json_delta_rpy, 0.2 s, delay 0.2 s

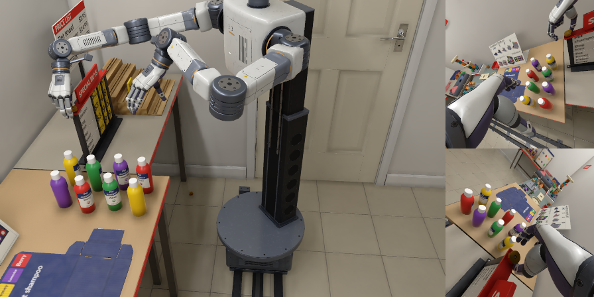R 715 -247 1052, 0 0 -100, 45 89 0, 47, tips 5 15 123, 23 77 125, 6 77 125, -10 40 63, -21 38 55. L 504 12 1147, 0 0 -100, -100 0 0, 96, tips 15 12 123, 21 -106 124, 4 -106 125, -13 -107 122, -28 -104 102. Base. Camera 884 1161 1855, -40 -69 -61, -86 52 -2

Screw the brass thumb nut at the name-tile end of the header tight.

{"right": {"position": {"x": -2.9, "y": -5.1, "z": 1.1}, "grip": 0.41, "index": {"index_x": 0.0, "index_y": -1.9, "index_z": 0.0}, "middle": {"middle_x": 0.0, "middle_y": -2.4, "middle_z": 0.0}}}
